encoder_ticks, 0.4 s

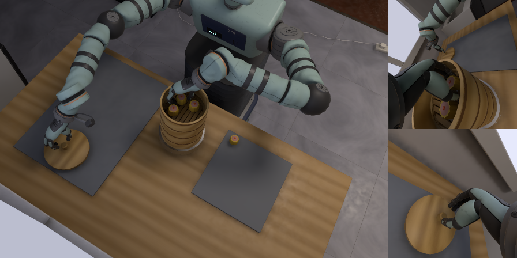R joints 113 42 -91 39 -120 73 -151, 800 -244 889, 0 1 -100, 93 -37 0, 28, tips 12 19 104, 18 60 106, 4 59 105. L joints 119 62 -68 113 115 -79 58, 508 29 997, 0 0 -100, -68 73 0, 36, tips 12 -15 104, 17 -64 105, 3 -64 105. Torso joints 110. Base. Camera 1006 289 1916, -41 -17 -89, -50 86 7
3331,2521,1014,2487,685,2879,328,28,12,19,104,18,60,106,4,59,105,3399,2757,1276,3334,3354,1152,2712,36,12,-15,104,17,-64,105,3,-64,105,110,0,0,2048

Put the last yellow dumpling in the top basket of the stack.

3331,2521,1014,2487,685,2879,328,28,12,19,104,18,60,106,4,60,105,3445,2755,1288,3291,3423,1110,2698,38,12,-15,104,17,-64,105,3,-65,105,110,0,0,2048
